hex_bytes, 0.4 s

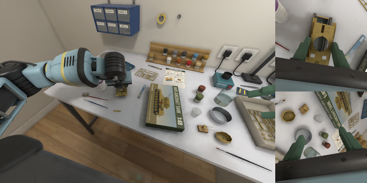R 362 232 167, -49 79 37, -66 -61 43, 78. L -89 356 386, -7 87 50, 99 0 13, 48. Base. Head 16 46. Camera 430, 0 72 69, 100 0 0

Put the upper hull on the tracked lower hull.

80080080080080080049A8817D69277F980180C9AF800800800800800
